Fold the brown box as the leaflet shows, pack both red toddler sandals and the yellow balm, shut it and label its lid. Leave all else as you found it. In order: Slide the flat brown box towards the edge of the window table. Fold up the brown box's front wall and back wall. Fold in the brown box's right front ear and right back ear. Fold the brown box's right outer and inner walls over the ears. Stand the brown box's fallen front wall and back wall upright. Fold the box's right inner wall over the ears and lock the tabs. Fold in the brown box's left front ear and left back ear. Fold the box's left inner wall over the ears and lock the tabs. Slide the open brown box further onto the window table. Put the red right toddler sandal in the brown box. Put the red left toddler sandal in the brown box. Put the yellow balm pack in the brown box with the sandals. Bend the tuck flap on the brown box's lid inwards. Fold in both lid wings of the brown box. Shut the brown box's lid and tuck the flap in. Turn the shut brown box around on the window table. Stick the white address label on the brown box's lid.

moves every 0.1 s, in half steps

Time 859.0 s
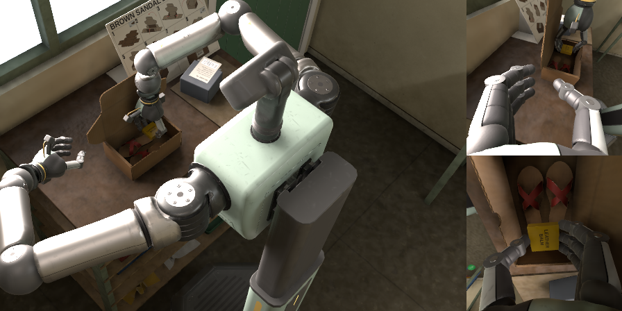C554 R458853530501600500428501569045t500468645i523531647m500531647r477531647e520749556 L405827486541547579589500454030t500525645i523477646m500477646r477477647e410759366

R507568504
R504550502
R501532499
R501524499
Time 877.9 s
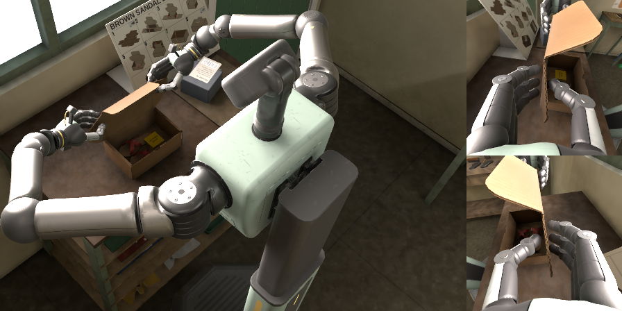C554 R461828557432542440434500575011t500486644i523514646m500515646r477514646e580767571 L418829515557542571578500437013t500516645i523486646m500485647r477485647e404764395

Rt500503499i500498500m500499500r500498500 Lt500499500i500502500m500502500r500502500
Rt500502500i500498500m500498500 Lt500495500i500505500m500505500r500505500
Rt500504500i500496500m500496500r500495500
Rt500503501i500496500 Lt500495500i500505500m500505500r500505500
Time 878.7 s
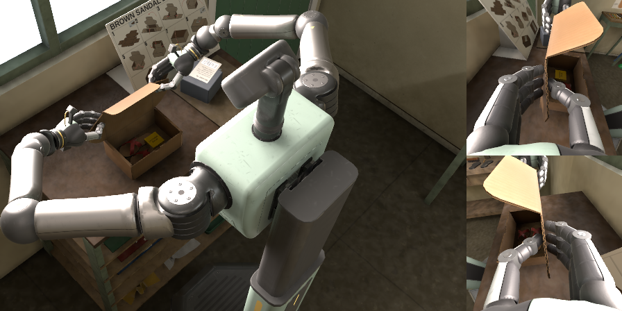C554 R461828557432542440434500575002t500490645i523508646m500510646r477510647e580767571 L418829514557542571578500437001t500511645i523492647m500492647r477493647e404764395

Ri500501500m500498500r500501500 Lt500489494i500506496m500505497r500504497
Rt500506497i500497499m500498499r500496499 Lt500484492i500508496m500507497r500506497
Rt500513495i500495498m500496498r500493498
Rt500517492i500492497m500494497r500491497 Lt500486493m500507497r500507497
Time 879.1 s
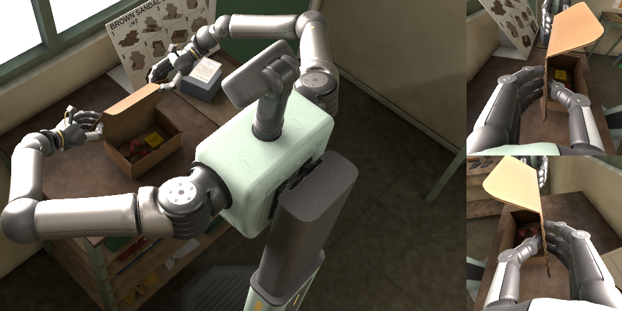C554 R461828557432542440434500575000t500491644i523507647m500508646r477510646e580767571 L418829514557542571578500437000t500509644i523493646m500493646r477493646e404764395

Rt500515493m500493497
Ri500491496m500492497r500492497
hold
hold
R503498494500514500500 L506500497500486500500
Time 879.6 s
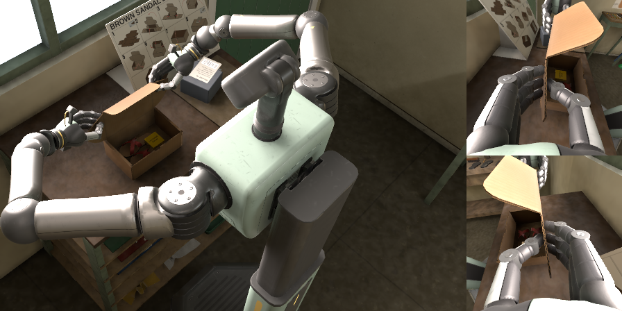C554 R460828557431542441435500576000t500493644i523507647m500508646r477509646e580767571 L418829515556542571579500438000t500509644i523493646m500493646r477493646e404764395

R506498492500530500500 L509500495500472500500
R509498489501536501500 L512496492501466501500
R509496489501536501500 L512494492501466501500
R506498489500538500500 L510498493500466500500e507504469
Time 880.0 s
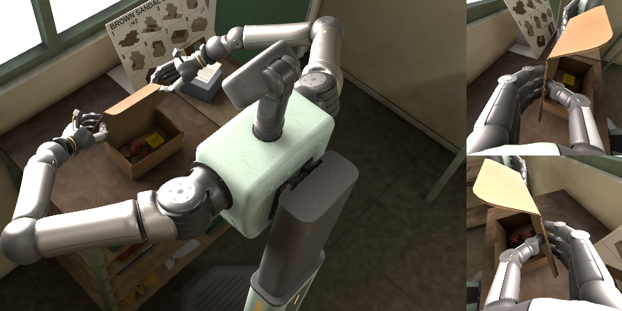C554 R461828556419542459455499589000t500493644i523506646m500508647r477510647e591770568 L419829514539542582590501457000t500509644i523493646m500493646r477492646e406766384

R503500492500538500500t500513494i500493497m500492496r500490496 L509502497499466499500
R503500492500534500500 L507500499500468500500
R503498492500530500500 L509498497500470500500
R505498490500530500500 L509498495500470500500
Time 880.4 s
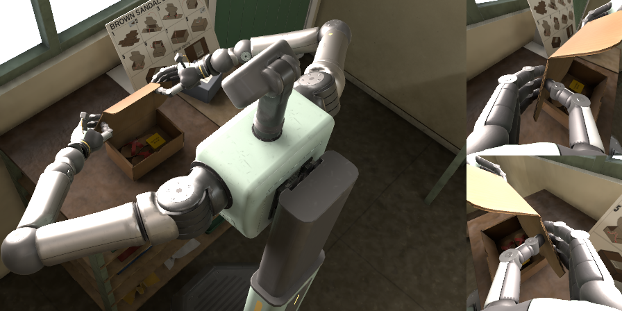C554 R462828555412543481479500598000t500493644i523506646m500509646r477511647e598771566 L420829514518543589598500480000t500508644i523494646m500493646r477492646e407767379

R505498490500530500500m500491496r500488495e507506496 L510498496501470499500
R502498490499530501500e499506499 L511500497501470499500t500488495r500510496
R502500490499530501500 L510498499500470500500
R502500490500530500500 L510500499500470500500
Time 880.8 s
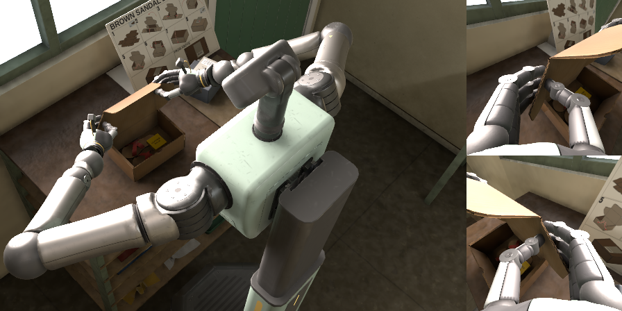C554 R462828553409542504504500600000t500493644i523506646m500509647r477512648e599773565 L422829513495542590600500506000t500508644i523494646m500492646r477491647e408770378

R502498490500530500500 L510498499500472500500
R500498492500532500500 L510498499500470500500m500509497r500512495
R499498490501532501500t500512494i500494497r500487494 L508498500501470501500
R497500489501532501500 L510498502501470501500e499524534
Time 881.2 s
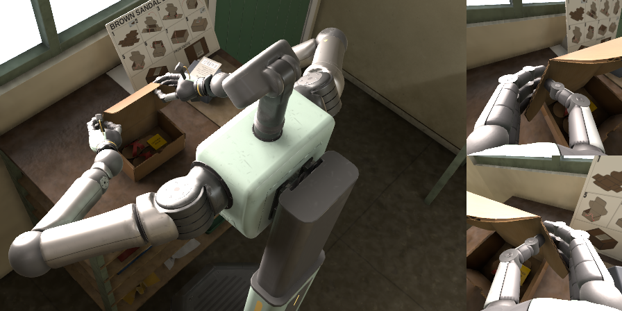C554 R462828552413542525527500596000t500493644i523506646m500509647r477512648e596778565 L423829513475542587596500528000t500508644i523494646m500492647r477490647e409775381

R497500489500530500500 L511500500501468499500
R497498489500530500500 L510498502501468499500
R497498489500530500500e449544493 L510498502500470500500t500489495i500505498m500509495r500514494
R497498489500528500500e445544491 L511498503500474500500
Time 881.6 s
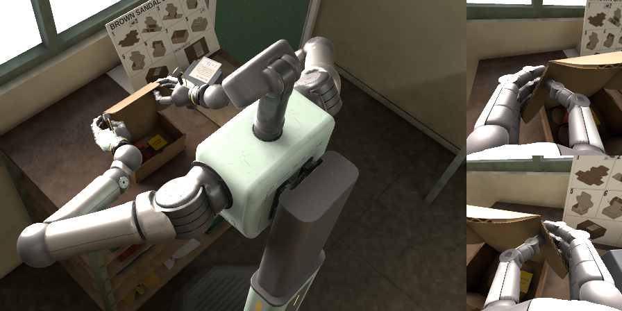C554 R462828551420542543548500588000t500494643i523507646m500509647r477511647e588786564 L424829513456542579587500549000t500508644i523494646m500492647r477490648e409782390

R496496490501524501500e439544488 L510500505500476500500
R493498490501522501500t500510496r500486494 L508498506501478501500
R493496490501520501500 L508498506501478501500
R489494488503518503500e413564464 L508496509501478501500
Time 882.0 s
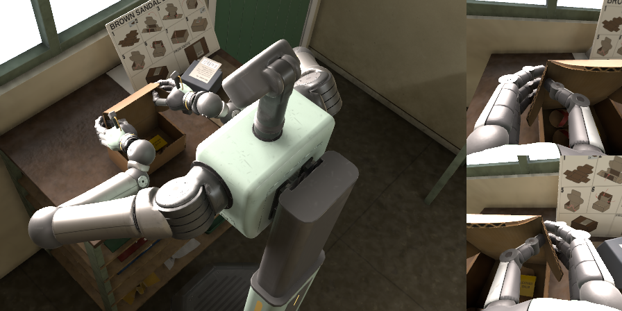C554 R461827550428542555561500579000t500494643i523508647m500509647r477511647e574795561 L425829514444543571578500562000t500507643i523493646m500492647r477490648e411788404

R490498490503518500500e421578445 L508496509501482501500
R496502493501514499500i500490496m500489495r500487494e449558458 L508498506500490500500
Re474522481 Lt500491496i500508496m500511495r500514493
hold
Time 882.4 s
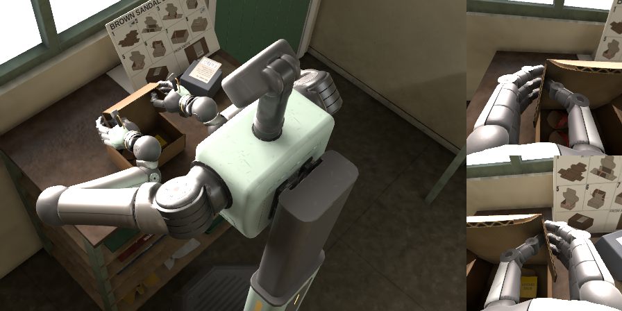C554 R461828549433543560567500575000t500494644i523508647m500509646r477510647e564806553 L426829514440543567574500567000t500507643i523492646m500491647r477491647e413788418

R497496494501500501500
hold
R497494497
hold
hold
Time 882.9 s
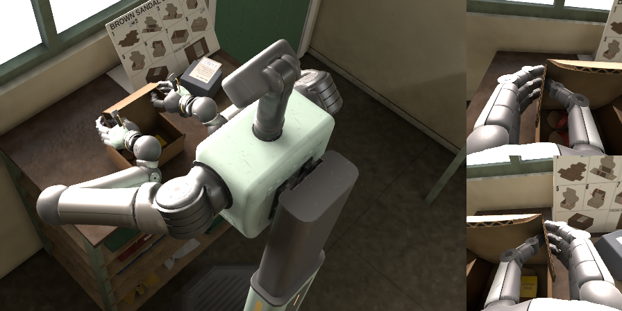C554 R461828549433543560567500575000t500494644i523508647m500509646r477510647e564806553 L426829514439543567574500567000t500507644i523493646m500492646r477491647e413788419

R499492493497502506500e505526479 L520492506507500496500e527560485
R500490489494506511500e514548459 L516490499513496493500e554612455
R503490486491508514500e514550454 L507492490514492492500e555598451
R503488486491508514500e511542456 L505492490514492492500m500510496r500511495e539560466
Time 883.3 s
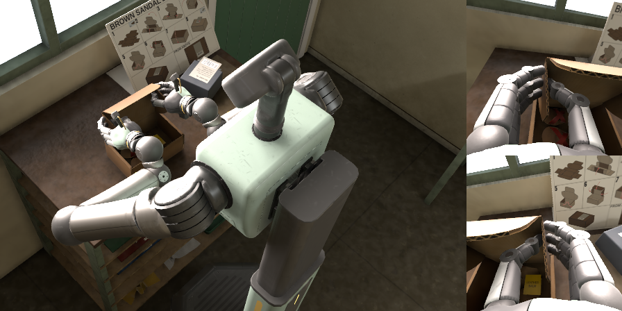C554 R461827548433542561570508571000t500493645i523507646m500508646r477510646e567814546 L427829514440543567572492569000t500509645i523493646m500493646r477492646e422804412

R500492492495504510500e506526472 L504494496510496496500i500506498m500508497e520530484
Rt500512494i500494497m500492496 Lt500488494i500504499
hold
R499494499501500501500
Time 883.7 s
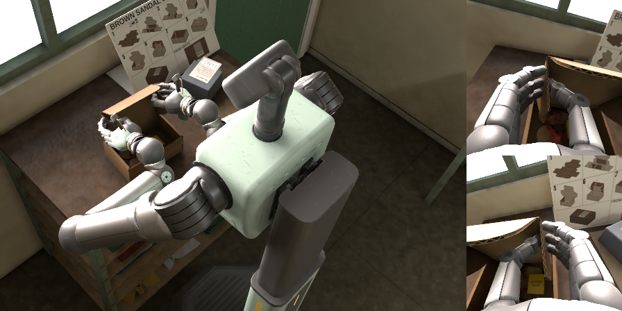C554 R462827547432541561571513570000t500492645i523505646m500507645r477510646e568817543 L428829513439542568570487570000t500509645i523494646m500493646r477492646e424808410

R500494497
Ri500496499m500493498
hold
R496494498503500497500e496510487 L497492506498506504500e494494479
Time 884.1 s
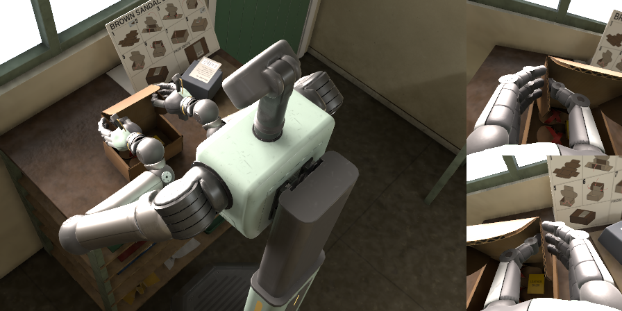C554 R462827547432541561571512570000t500492645i523505646m500508646r477510646e568817543 L428829513439542568570488570000t500509645i523494646m500493646r477492646e424808410

R493494501506498492500e491522473 L490490512493512507500e487490454
R490494498507498490500e490528463 L486492511490514507500e483484447
R490492498507498490500i500494497e488530459 L488494508490514507500e484482449
R499494493e496530455 L499496499494510503500t500487493i500501500r500510496e490488466
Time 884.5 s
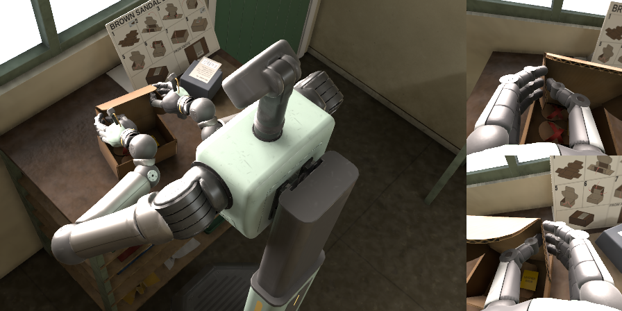C554 R460827548435544562570505571000t500492645i523506647m500508646r477509646e566823535 L424828516443543570576496564000t500509645i523496645m500493646r477493645e421805401

R509498489e505530456 L510498490
R513498488e510526458 L519498488503500497500
R513498488500502503500e510520461 L517500486
R510500488498502504500e511516468 L514500489504498499500
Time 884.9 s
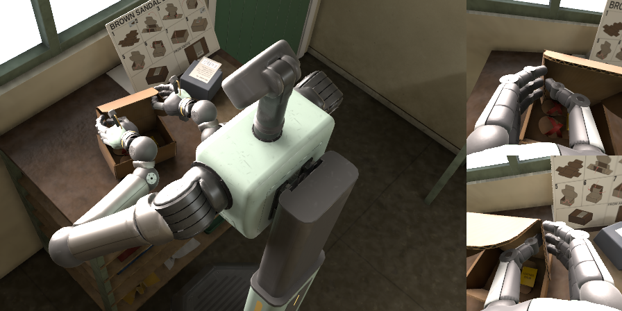C554 R462827545435544562571504571000t500492645i523506646m500508646r477509646e568829526 L426828514444544570577496564000t500508644i523496645m500493646r477493646e421804400

R509500489497502506500e511514473 L512502489506498497500t500488494i500504498
R509500489498504507500e511512476 L512502489507496496500
R509500489498504507500e512508478 L510502490507496496500
Re509506486 L509500495
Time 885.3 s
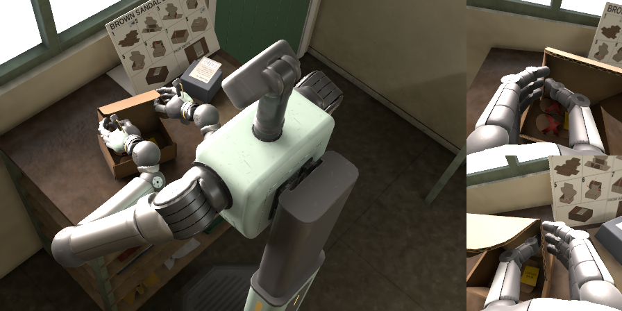C554 R464827543435543563572508569000t500492645i523506646m500508646r477509646e571832520 L428828512444543571576492565000t500508644i523499644m500493646r477492646e422806401

hold
hold
hold
hold
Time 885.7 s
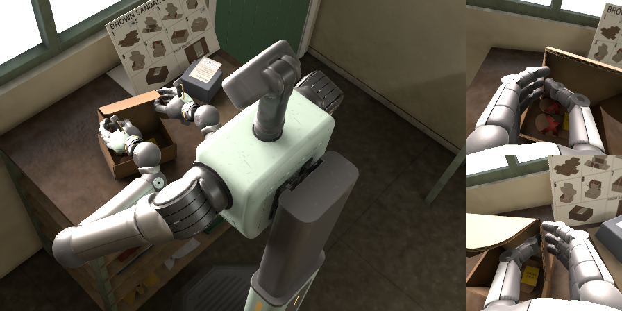C554 R464828543435542563572509569000t500492645i523505646m500508646r477509646e571832520 L429829511444542571576491565000t500508644i523500644m500493646r477492646e422806401

hold
L503496497
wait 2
L504498499
hold
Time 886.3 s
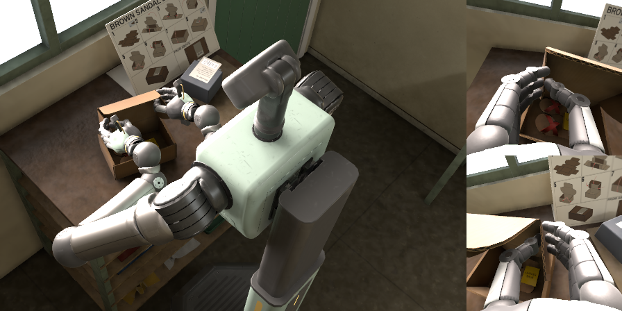C554 R464828543435542563572508569000t500492645i523505646m500508646r477509646e571832520 L429828511444542571576491565000t500508644i523500644m500493646r477492646e422806401

Lt500491496m500507497r500509496
L497498494499508501500t500496499m500503499r500504499
L493500490497518506500t500501500m500499500r500499500
L493502484497522506500i500499500
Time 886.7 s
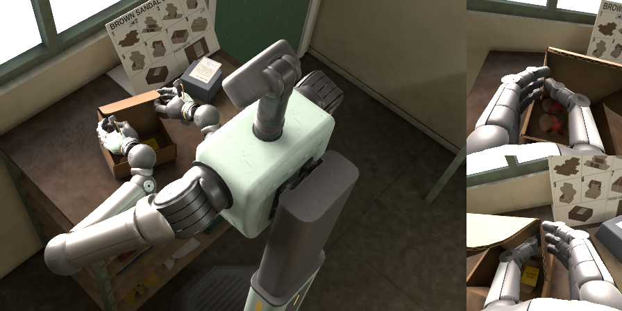C554 R464828543435542563572509569000t500492645i523505646m500507646r477509646e571832520 L427829510448542575581495559001t500510645i523500644m500491647r477490647e420802394

Rt500513494i500496498r500489495 L495504483497524506500t500501499i500498500m500499500r500499500
R503498497 L493504484496526507500
L492504486496526507500
L484502483497536503500t500504500i500496500m500496499r500496499e479424434
